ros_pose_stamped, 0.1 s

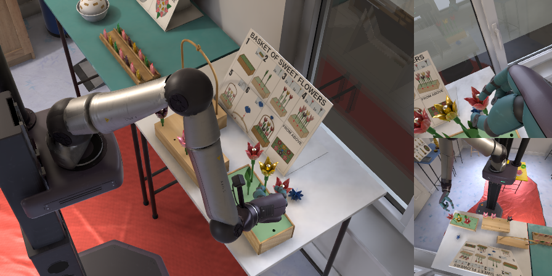R 493 -239 1058, 38 72 -58, 89 -45 3, 12, tips 15 28 125, 15 66 126, 6 43 74, -9 40 66, -22 39 60. Base. Camera 10 -904 2284, 26 57 -78, 91 -41 0
pose: {position: {x: 0.4933, y: -0.2386, z: 1.0583}, orientation: {x: -0.752, y: -0.474, z: -0.398, w: 0.228}}
gripper: {position: 0.0121}
thumb: {thumb_x: 0.0150, thumb_y: 0.0275, thumb_z: 0.1247}
index: {index_x: 0.0154, index_y: 0.0657, index_z: 0.1259}
middle: {middle_x: 0.0062, middle_y: 0.0434, middle_z: 0.0737}
ring: {ring_x: -0.0095, ring_y: 0.0397, ring_z: 0.0663}
little: {little_x: -0.0216, little_y: 0.0392, little_z: 0.0597}
base: {forward: 0.0000, left: 0.0000, turn_left: 0.000}

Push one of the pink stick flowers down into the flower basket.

pose: {position: {x: 0.4663, y: -0.1773, z: 1.0527}, orientation: {x: -0.807, y: -0.408, z: -0.387, w: 0.180}}
thumb: {thumb_x: 0.0145, thumb_y: 0.0267, thumb_z: 0.1247}
index: {index_x: 0.0154, index_y: 0.0654, index_z: 0.1259}
middle: {middle_x: 0.0061, middle_y: 0.0435, middle_z: 0.0738}
ring: {ring_x: -0.0095, ring_y: 0.0397, ring_z: 0.0664}
little: {little_x: -0.0214, little_y: 0.0392, little_z: 0.0598}
base: {forward: -0.0001, left: 0.0000, turn_left: 0.000}
